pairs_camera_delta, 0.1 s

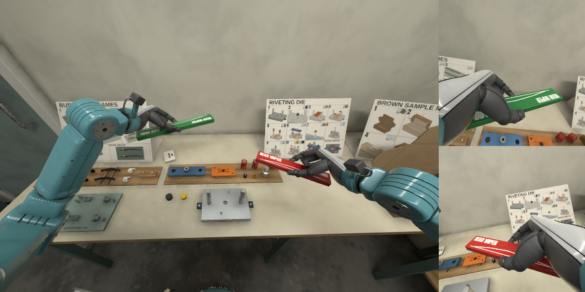R 227 61 452, -70 27 66, 41 -61 68, 22, tips 16 19 124, 16 68 126, 6 45 63. L -149 -71 494, 71 30 64, 36 62 -70, 22, tips 16 -21 124, 15 -70 125, 6 -45 63. Base. Head 9 42. Camera 570, 0 -74 -67

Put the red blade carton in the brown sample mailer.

R: position x=+1 y=+0 z=+0 rotation rx=+0.1 ry=-0.1 rz=+0.0 grip=-15 thumb thumb_x=+1 thumb_y=+19 thumb_z=-4 index index_x=+2 index_y=-19 index_z=-5 middle middle_x=+0 middle_y=+0 middle_z=+0 | L: position x=+1 y=+0 z=+0 rotation rx=+0.0 ry=-0.1 rz=+0.0 grip=-15 thumb thumb_x=+2 thumb_y=-19 thumb_z=-4 index index_x=+2 index_y=+17 index_z=-5 middle middle_x=+0 middle_y=+0 middle_z=+1 | base forward=+5 left=-50 turn_left=+0.2 | head pan=-0.1 tilt=+0.0
